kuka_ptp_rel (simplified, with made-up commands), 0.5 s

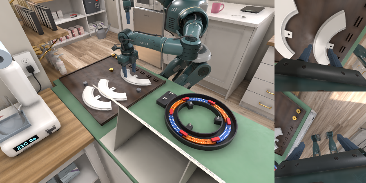R joints 120 18 -92 90 -62 97 -107, 416 -29 233, 0 0 -100, 0 -100 0, 110. L joints 92 74 -88 105 92 -93 -16, 422 386 64, 0 0 -100, -73 -69 1, 55. Torso joints 304. Base. Camera 380 1133 559, 1 -76 -65, -100 4 -5

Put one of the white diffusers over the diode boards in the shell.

R: PTP_REL {A1 -0.04, A2 0.01, A3 -0.01, A4 -0.04, A5 -0.02, A6 0.00, A7 -0.05}
L: PTP_REL {A1 -0.30, A2 -0.12, A3 -0.13, A4 0.07, A5 -0.18, A6 0.37, A7 0.18}
